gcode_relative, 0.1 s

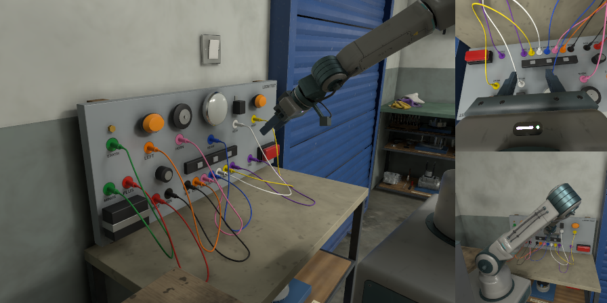R 592 -117 244, 70 10 -71, -13 99 0, 60. Base. Camera 8 620 453, 69 -66 -29, -69 -72 0

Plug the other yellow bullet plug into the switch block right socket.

G91 G1 X-12.0 Y-1.5 Z13.3
